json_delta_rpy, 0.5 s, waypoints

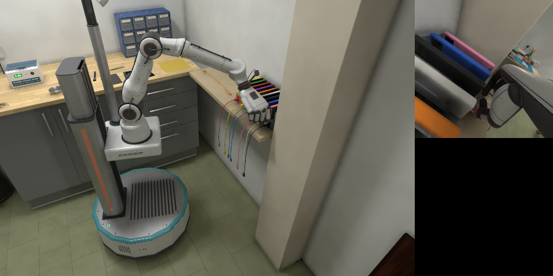R 698 -180 924, 12 2 -99, 39 -92 3, 1, tips 24 51 155, 25 82 157, 9 64 89, -14 61 79, -31 59 72. Base. Camera 241 -1273 1728, 13 78 -61, 98 -18 -1

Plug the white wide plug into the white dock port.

{"arm": {"position": {"x": 2.6, "y": 1.7, "z": 1.9}, "rotation": {"roll": -0.1, "pitch": -0.1, "yaw": -0.3}, "thumb": {"thumb_x": 1.7, "thumb_y": 9.1, "thumb_z": -4.3}, "index": {"index_x": 2.0, "index_y": -8.8, "index_z": -4.2}, "middle": {"middle_x": 0.0, "middle_y": 0.1, "middle_z": 0.0}, "ring": {"ring_x": -0.1, "ring_y": -0.3, "ring_z": 0.3}, "little": {"little_x": 1.0, "little_y": 0.2, "little_z": -0.3}}, "base": {"forward": 0.0, "left": -0.2, "turn_left": 0.0}}
